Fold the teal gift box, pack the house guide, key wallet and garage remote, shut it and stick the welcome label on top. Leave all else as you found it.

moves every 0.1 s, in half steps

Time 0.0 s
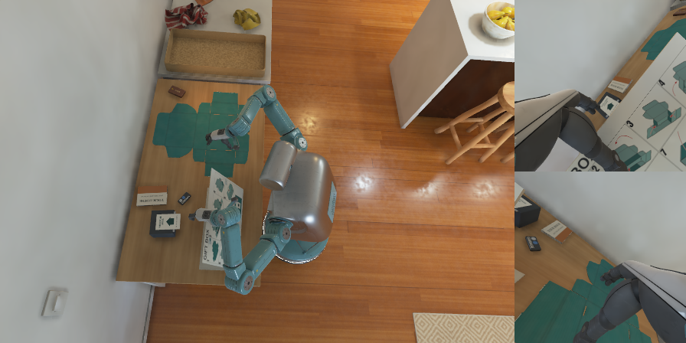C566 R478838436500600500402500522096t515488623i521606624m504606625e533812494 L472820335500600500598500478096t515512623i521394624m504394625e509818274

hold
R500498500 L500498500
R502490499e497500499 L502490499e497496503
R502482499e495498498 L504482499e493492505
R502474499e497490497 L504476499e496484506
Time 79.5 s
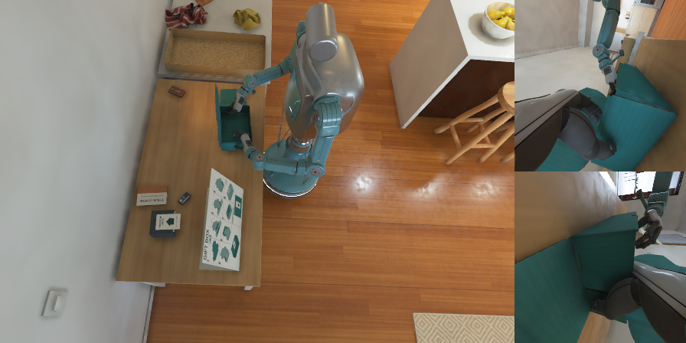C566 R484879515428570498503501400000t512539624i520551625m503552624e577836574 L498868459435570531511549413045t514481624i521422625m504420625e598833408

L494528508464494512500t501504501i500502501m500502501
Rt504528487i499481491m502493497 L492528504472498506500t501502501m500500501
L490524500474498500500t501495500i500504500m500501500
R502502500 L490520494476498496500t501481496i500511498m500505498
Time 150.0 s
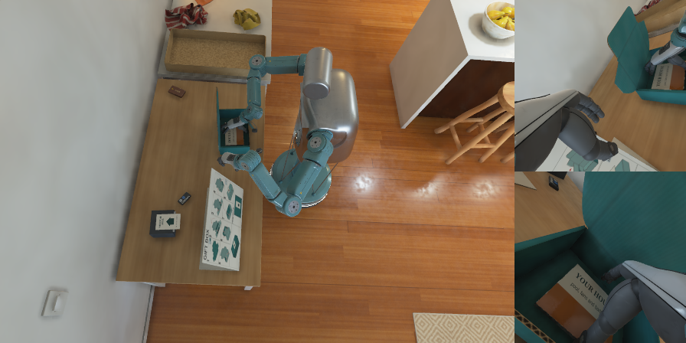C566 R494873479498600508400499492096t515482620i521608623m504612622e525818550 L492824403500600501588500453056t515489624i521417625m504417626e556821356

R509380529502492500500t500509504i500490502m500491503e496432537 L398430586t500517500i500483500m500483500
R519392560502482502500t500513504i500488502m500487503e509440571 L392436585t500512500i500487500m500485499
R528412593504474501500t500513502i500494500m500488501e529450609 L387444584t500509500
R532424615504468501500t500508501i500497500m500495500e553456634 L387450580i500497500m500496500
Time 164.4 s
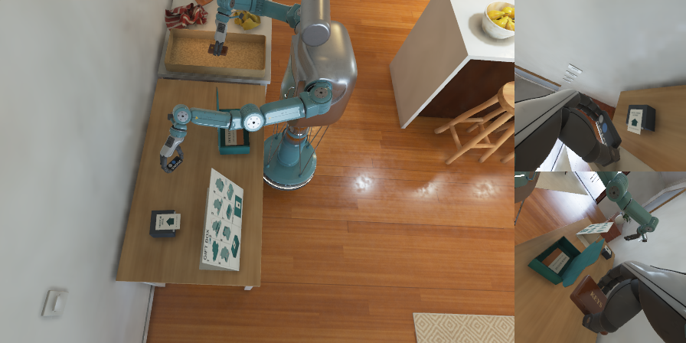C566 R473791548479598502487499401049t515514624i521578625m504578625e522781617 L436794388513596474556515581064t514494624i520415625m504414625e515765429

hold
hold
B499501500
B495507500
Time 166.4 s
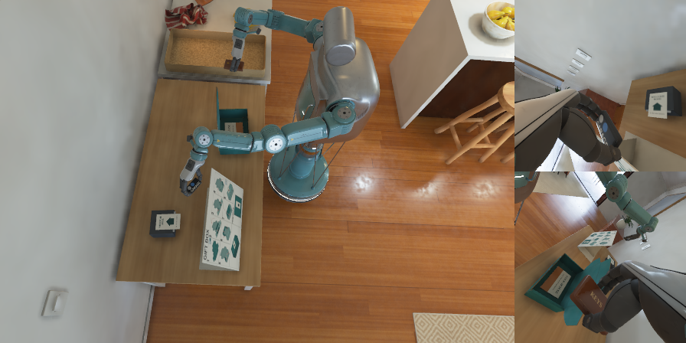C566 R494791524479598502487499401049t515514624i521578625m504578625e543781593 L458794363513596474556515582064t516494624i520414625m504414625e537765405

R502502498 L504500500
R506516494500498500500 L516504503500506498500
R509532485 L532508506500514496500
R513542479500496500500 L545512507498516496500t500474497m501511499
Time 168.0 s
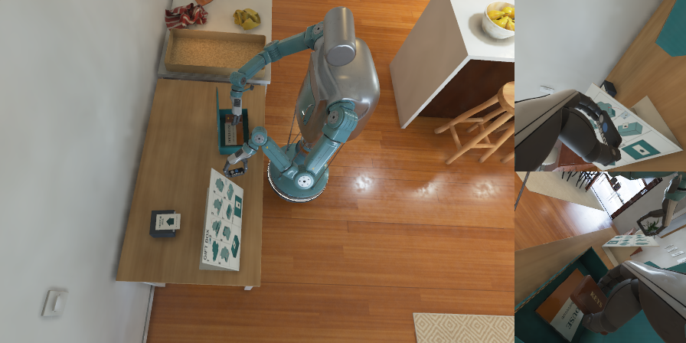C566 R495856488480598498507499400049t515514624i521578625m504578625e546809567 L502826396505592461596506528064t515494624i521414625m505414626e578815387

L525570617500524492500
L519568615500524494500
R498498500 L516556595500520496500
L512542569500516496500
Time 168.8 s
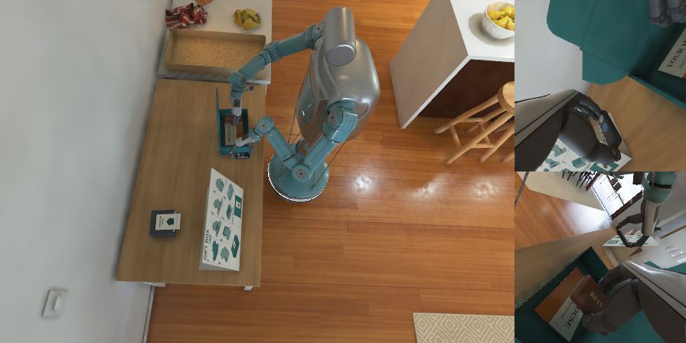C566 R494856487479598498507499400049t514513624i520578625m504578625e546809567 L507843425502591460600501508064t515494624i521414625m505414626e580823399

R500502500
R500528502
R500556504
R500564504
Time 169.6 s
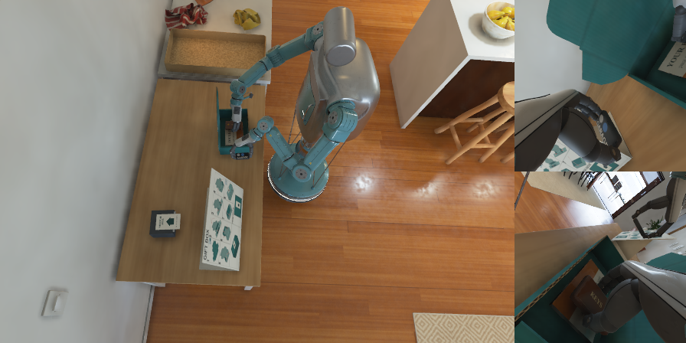C566 R494874488479598498507499400049t514513624i520578625m504578625e549814562 L507843425502591460600501508064t515494624i521414625m505414626e580823399

R500528500t501521496i500487498m501491497
R500514500t500508499i500495499m500497499
Rt500499500i500501500m500501500
Ri500502500
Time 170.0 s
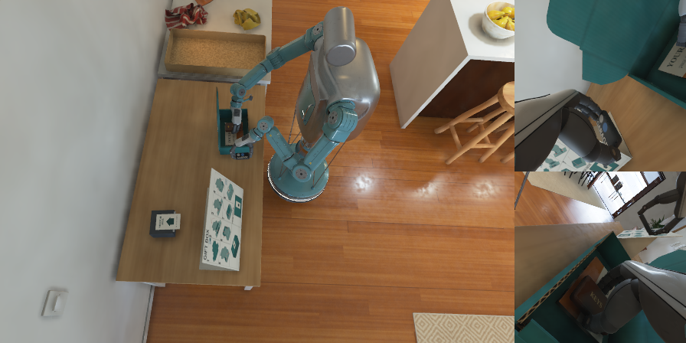C566 R494878488479598498507499400051t514512624i521578625m504578625e550815561 L507843425502591460600501508064t515494624i521414625m505414626e580823399

Rt500499500i500502500m500502500
Rt500499500i500502500m500502500
Rt500496500i500505500m500505500
Rt500491500i500510500m500510500
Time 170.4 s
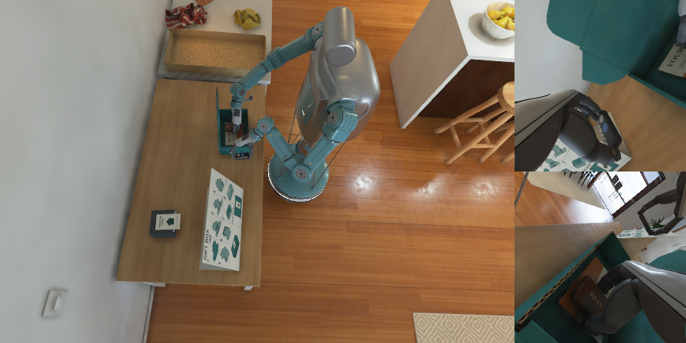C566 R494878488479598498507499400059t514508624i521583625m504583625e550815561 L507843425502591460600501508064t515494624i521414625m505414626e580823399

Rt501493500
Rt501497500
hold
hold
R500486500
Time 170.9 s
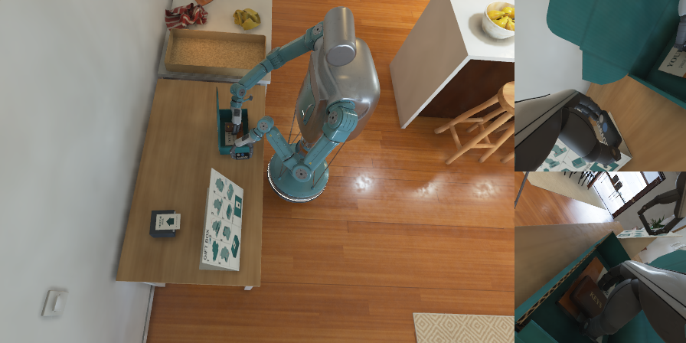C566 R494878488479598498507499400071t515504624i521590625m504590625e550815561 L507843425502591460600501508064t515494624i521414625m505414626e580823399

R500468500 L498500506
R500432502 L492508529
R500410502e480470531 L487514549
R500436500e474462528 L490510539
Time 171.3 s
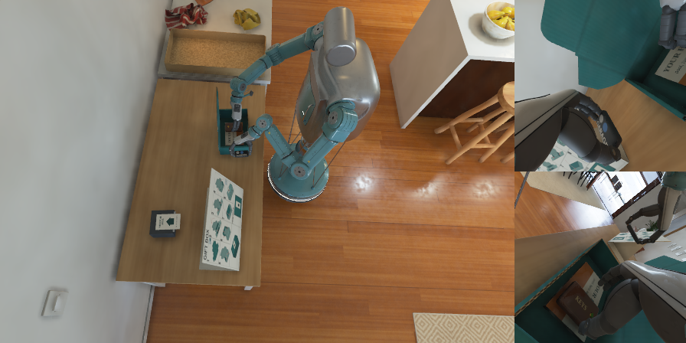C566 R494865488478598498507499400071t515504624i521590625m504590625e547811566 L506845430502591459600501508064t515494624i521414625m505414626e578824403

R500478500e471460522
Re471458518
R500500500e471456516
R500500500498500498500e473456512
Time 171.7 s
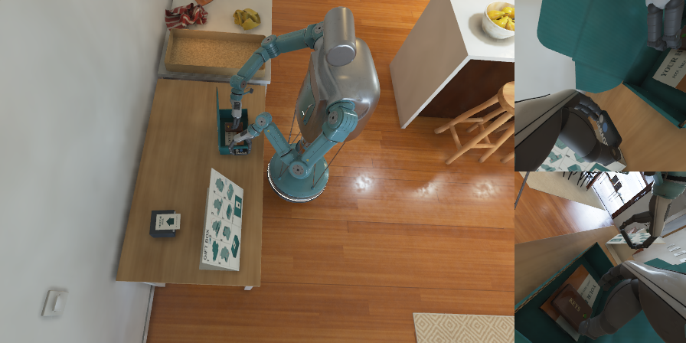C566 R494862488479598498507499400071t515504624i521590625m504590625e541802570 L506845432502591459600501508064t515494624i521414625m505414626e578824404

Re474456507
Re474454503 L500500500
Re476454501
R501474516494508498500t500494500i500506500m500506500e488456527 L490510535
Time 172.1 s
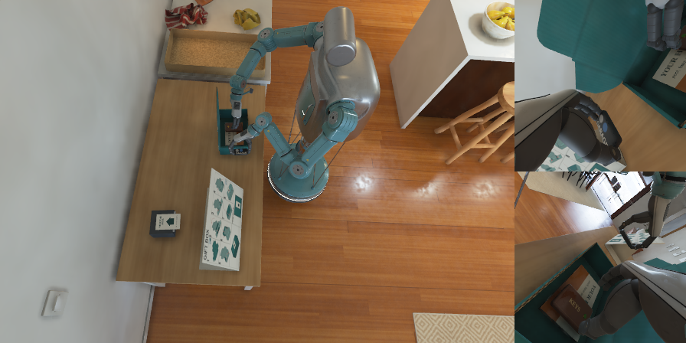C566 R494862488479598497507498400071t515504624i521590625m504590625e536792571 L506845432502591459600501508064t515494624i521414625m505414626e578824404

R504436536486522497500t500489500i500511500m500511500e508458564 L475526588e466502566
R508420562476538493500t500485498i501515499m500516500 L465534624e455498595
R509426580465550490500t500484495i500516496m500517497 L464536632e458492607
R513448591461558490500t500485493i500516492m500517493 L469532616e467488596
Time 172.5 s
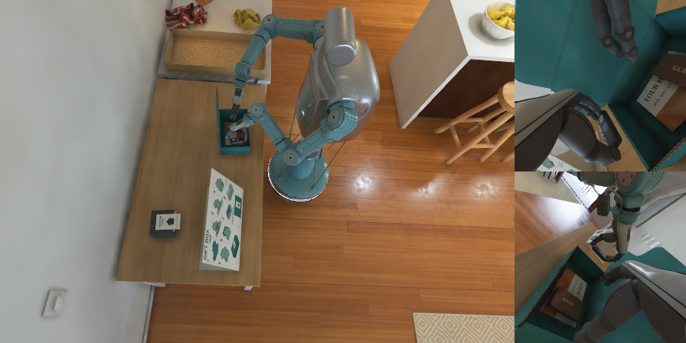C566 R496847499481597486481482403096t515488623i521607624m504607625e542785589 L499852454503591459600501508064t515494624i521414625m505414626e569824422

R516472599461560490500t502483490i500515490m500517489 L477524589e474482572
R520496597463556490500t501486492i500512492m500513491 L485514553e480484539
R519516589467548492500t498492495i500508494 L495506520e491492513
R519526581470544494500t499496497 L498502504
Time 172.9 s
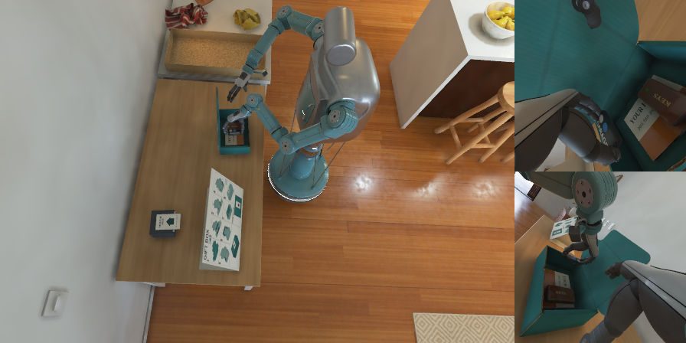C566 R499845519478592468444462427096t516470613i521623614m504625614e563788607 L496855467502591459600501508064t515494624i521414625m505414626e565821432

R514524569472542494500t499498498e592540527
R509522556474542494500e585548511
R503518546474542494500
R496518536467550492500
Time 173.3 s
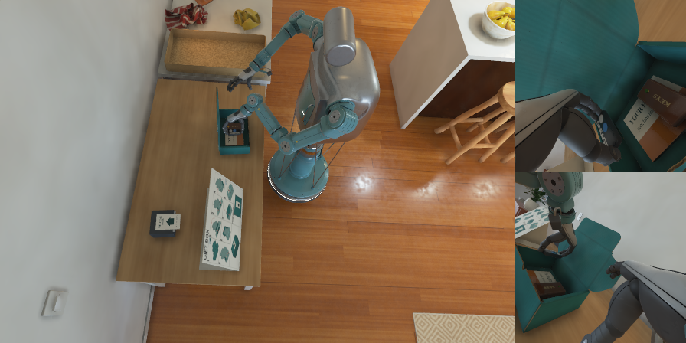C566 R501849531471586457424452456096t515468611i521624612m504625613e582798610 L496855467502591460600501508064t515494624i521414625m505414626e565821432

R488518527463558490500
R469528518463562490500
R448538505461562490500
R425552488461564490500
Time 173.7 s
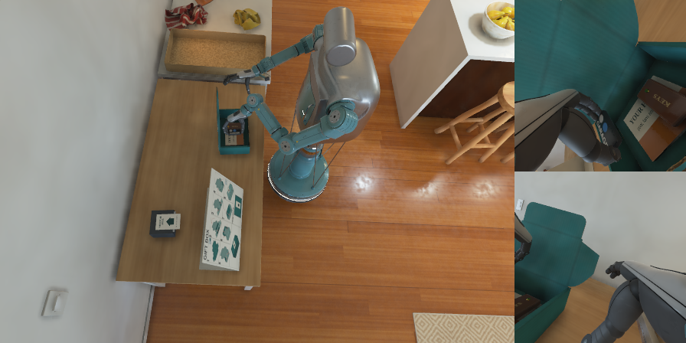C566 R494853534457575450412453506096t515468611i521625612m504625613e599821592 L496855467502591460600501508064t515494624i521414625m505414626e565821432

R412560475463560488500e491592304
R430550472471544492500e475552343
R457530478484528495500e480524397
R473518486490518497500e486512427
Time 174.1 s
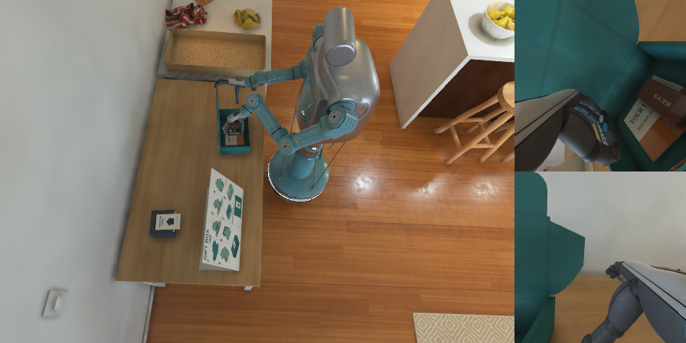C566 R479862530445567451418463543096t515468611i521625612m504625613e596834561 L495855467502591460600501508064t515494624i521414625m505414626e565821432

R477516489490514497500e486508439
R483510491494510498500e490504459
hold
hold
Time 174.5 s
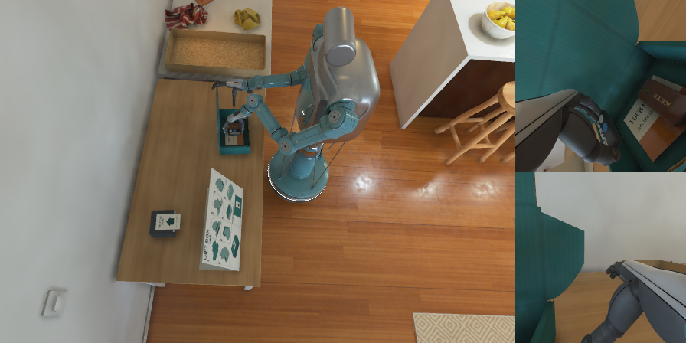C566 R476865529442566452420467550096t515468611i521625612m504625613e594835552 L496855467502591460600501508064t515494624i521414625m505414626e565821432

hold
L500530496e495498488
L500562494e499500486
L498570494e506504496
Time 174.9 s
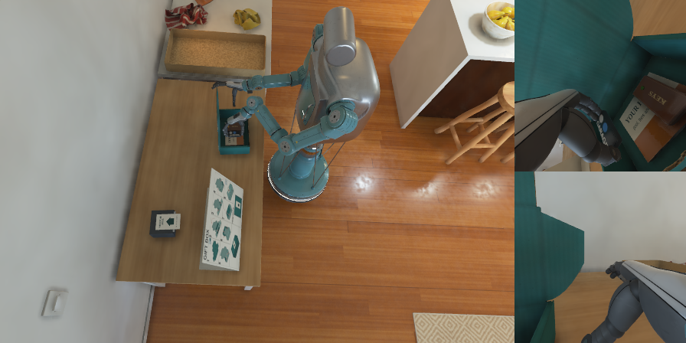C566 R476865529442566452420467550096t515468611i521625612m504625613e594835552 L496862466502591459600501508064t515494624i521414625m505414626e565821431

L500562498e508506504
L500556500
L500552500
L500540500
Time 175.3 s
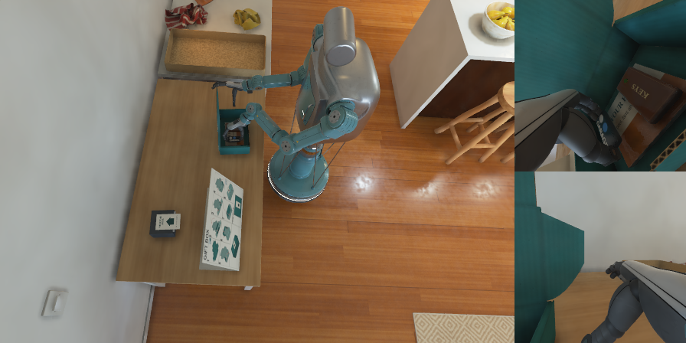C566 R476865529442566452420467550096t515468611i521625612m504625613e594835552 L495874466502591459600501508064t515494624i521414625m505414626e567822432

L500526502t501480499i500512500m500509499e496498500
L500512502t500493500i500504500m500503500e494496496
L500502498t500501500i500499500m500499500
Lt500501500m500499500
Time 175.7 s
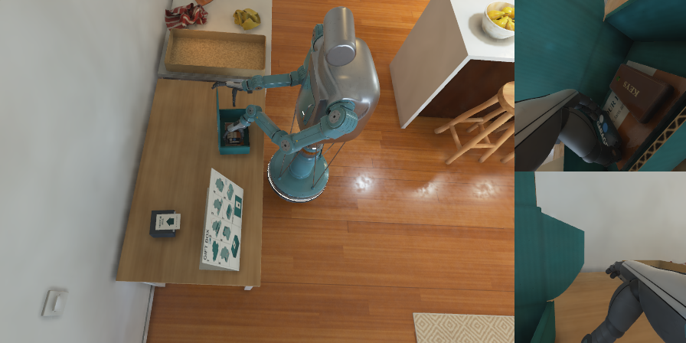C566 R476865529442566452420467550096t515468611i521625612m504625613e594835552 L495878466502591459600501508067t515495624i521414625m505413626e566822432

Lt500501500i500498500m500498500
Lt500502500i500498500m500498500
Lt500505500i500494500m500494500
Lt500508500i500490500m500490500
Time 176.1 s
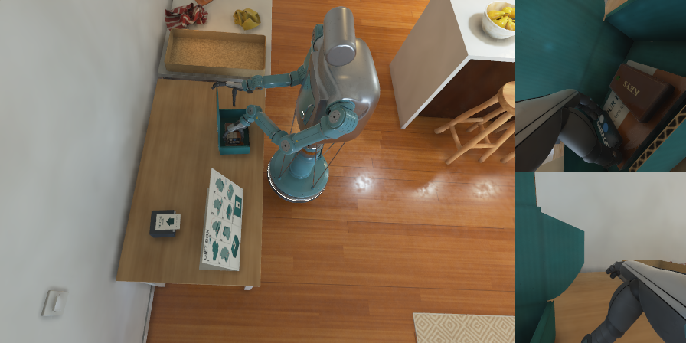C566 R476865529442566452420467550096t515468611i521625612m504625613e594835552 L495878466502591460600501508073t515498624i521410625m505410626e566822432

Lt500506500i500492500
hold
Lm499499499
hold
hold
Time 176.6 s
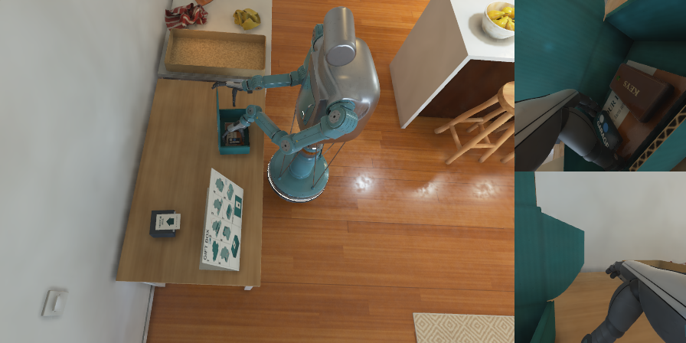C566 R476865529442566452420467550096t515468611i521625612m504625613e594835552 L495878466502591460600501508087t515504624i521402625m504402625e566822432

L500488500
L500468500
L500434500
L502406496500498500500t500503500i500497500m500497500
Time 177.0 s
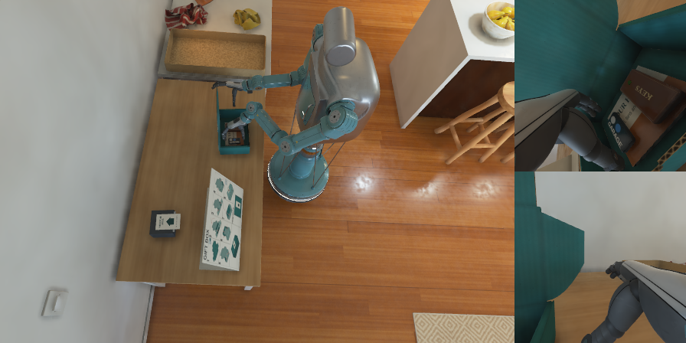C566 R476865529442566452420467550096t515468611i521625612m504625613e594835552 L496868466502592460600501508088t515504624i521402625m504402625e566821430

L511398475506496506500t500508498i500495499m500491500
L521404449515494511500t500513495i500488495m500486497
L535420416525492517500t500516493i500484492m500485494e536512398
L544436393531488522500t500517491i500485491m500487492
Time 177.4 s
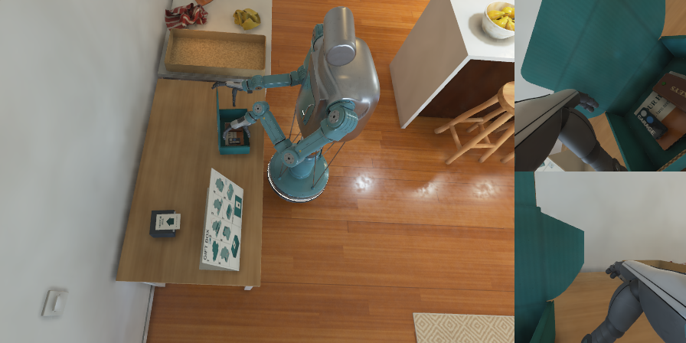C566 R476865529442566452420467550096t515468611i521625612m504625613e594835552 L501849454494596473599510513096t515520619i521387619m504386621e569823416

L541450377536486526500t501514492i500486491m500487491
L531462374540486528500t499508494
L515478377542484532500t499504496e607482380
L498496388544484534500
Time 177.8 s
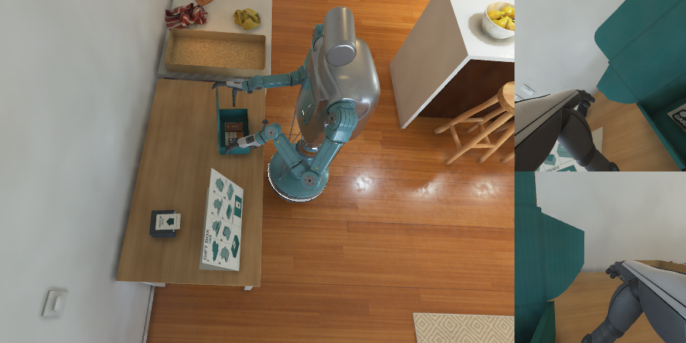C566 R476865529442566452420467550096t515468611i521625612m504625613e594835552 L505842429474596501592525529096t515532611i521376612m504376613e589822390

L465530418546484535500
L437562452548482535500
L425586488550482537500
L427594514550482539500
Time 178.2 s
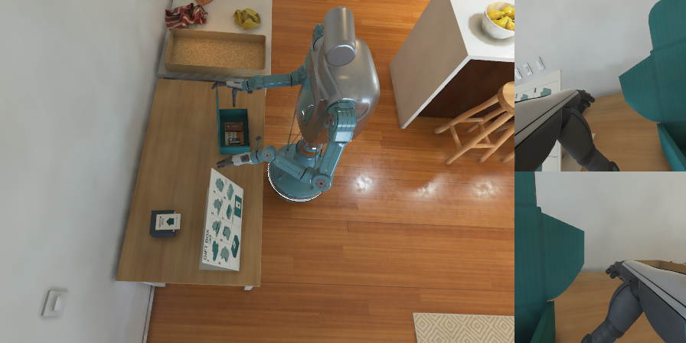C566 R476865529442566452420467550096t515468611i521625612m504625613e594835552 L491855422448581529580533551096t515532611i521376612m504375613e602824389

L445580527542484532500
L464560530529488522500
L481534521517494513500
L495514510
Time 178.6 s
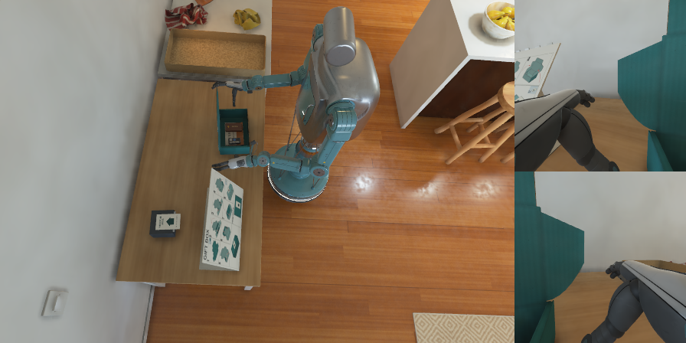C566 R476865529442566452420467550096t515468611i521625612m504625613e594835552 L484864426435566539571533562096t515532611i521376612m504375613e603833409

hold
hold
hold
hold
L498500502
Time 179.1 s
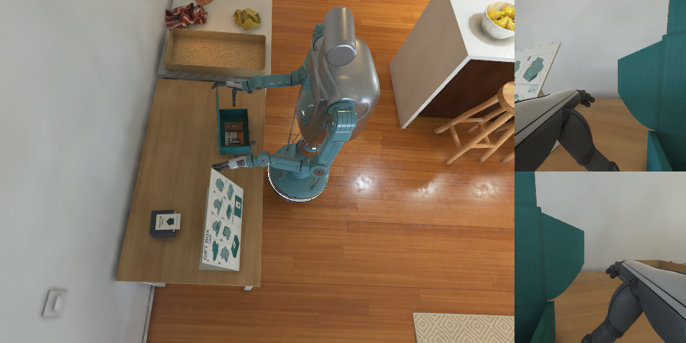C566 R476865529442566452420467550096t515468611i521625612m504625613e594835552 L484865427435566539571533562096t515532611i521376612m504375613e603833410

hold
L500500502
hold
hold
hold
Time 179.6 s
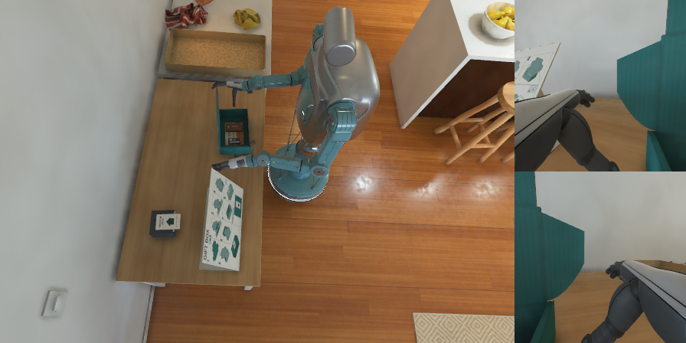C566 R476865529442566452420467550096t515468611i521625612m504625613e594835552 L484865427435566539571533562096t515532611i521376612m504375613e603833410

R497492484497484518500i500501499m500500499 L497492516501516518500i500499499m500499499
R496486466492466535500 L494484532502532536500
R502484458492462539500 L496484542500538540500
R506484458492464535500 L499486544500536536500
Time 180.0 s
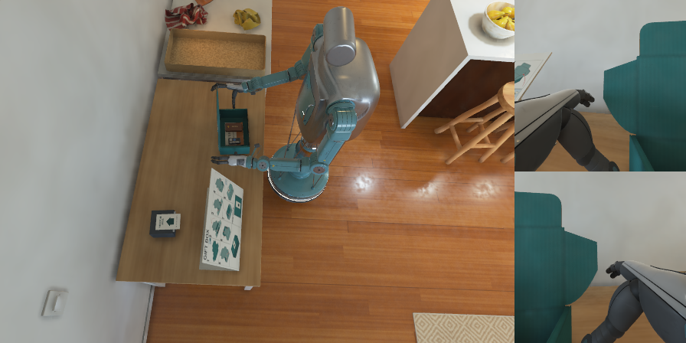C566 R476861521441550437421450535096t515468611i521625611m504625612e591834561 L483861435432550553573550546096t515532611i521375611m504374612e602834413

R508488457496474526500i500499500 L500488542501526526500
R508492463499486518500t500503502i500496503m500498502 L502490538501514518500t500498502i500503502m500503502
R517490477505502518500i500498501m500499500 L511490523491498519500t500498501i500501501m500501500
R524492491511512521500t502509506i500495503m500497501 L521490513485486519500t502492505i500505503m500503501
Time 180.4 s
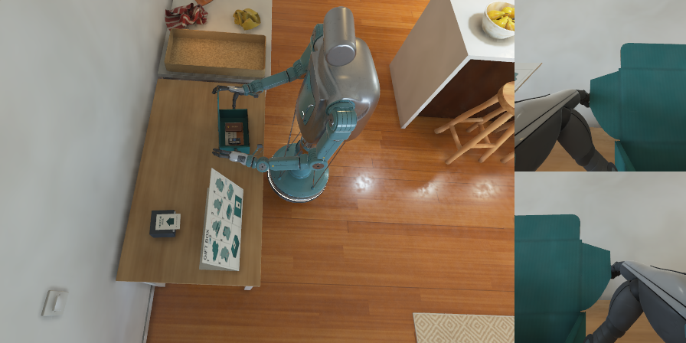C566 R478858516438542434427438528096t511471612i520623613m504624613e589833562 L484858440429542556567563539096t511530612i520376612m504376613e601835419

R516496495509512516500t504515508i500491504m500495501 L516496507489486513500t504485508i500509504m500505501e521504551
R506500494t504519509i501488505m500494502 Lt504482509i500512505m500507502e506500508
Ri501490504 Lt504485507i501510504e499498484
Rt505511504m500497501 Lt504488505m500503502e499498478
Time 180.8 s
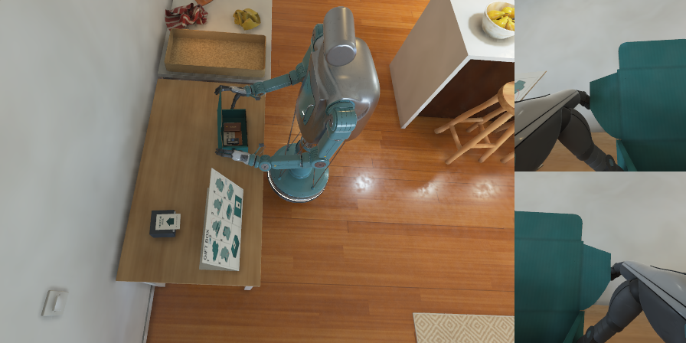C566 R480858516434541437431433529096t510487621i519613616m504618615e593834557 L485858440425541551563566540096t511514620i519386616m504383615e604835422

Rm500498501 Li502505503m500502502e497498476
Rt505502500i502497502m500499502 Lt505496501m500502502e497498476
Rt505497499i502499502 Lt505501499i502502502m500501502e495496478
Rt504494498i502501502m500500502 Lt504505499i502501502e495496478
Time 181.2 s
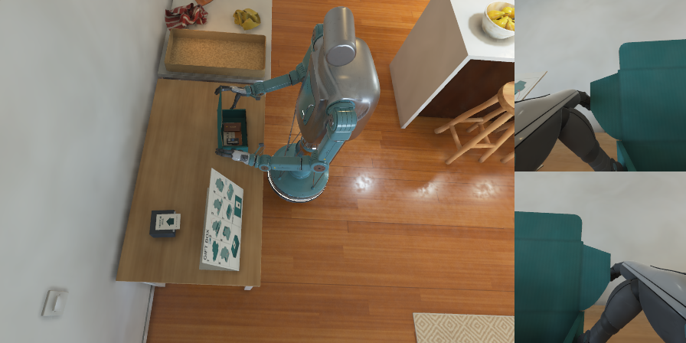C566 R480858516434541437431433529096t511489621i519614617m504617617e593834557 L485858440424541551563567540096t511510621i519386617m504385618e604834416

Rt504492498i502501501m500501501 Lt504507498i502500501m500500501e493496476
Rt504491497i502501500 L501502510t504508498i502500501m500499501e493494474
Rt504491497i502500500m500502500 Lt504509497i502499500e491494475
R502502492t505492497i502500500 Lt505509497m500498500e490492473
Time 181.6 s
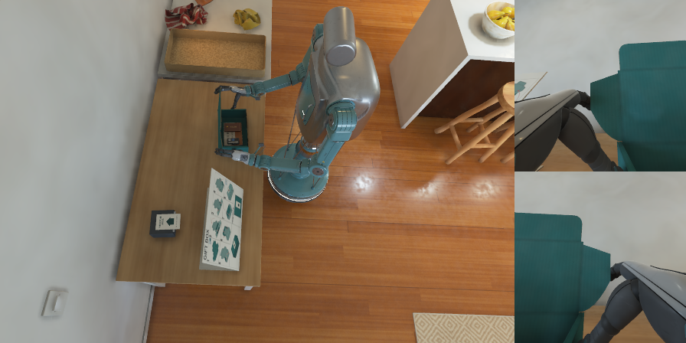C566 R479858516434541437432433529096t510483619i519618616m504618618e593834557 L485858439424541551563567540096t510516619i519383617m504383619e602833410

R502502492500502500500t505494498i502500500m500501499 L503504510500500500500t506507497i502500500e491494475
R512498491509510510500 L511500511490492507500t506506498e509504510
R523494489519522519500t504496499i502499501m500499500 L523494515479480515500t503505499i502500501e531514548
R522492491517520517500t505496499i503502500m500500501e535504440 L523494517481482513500t504505499
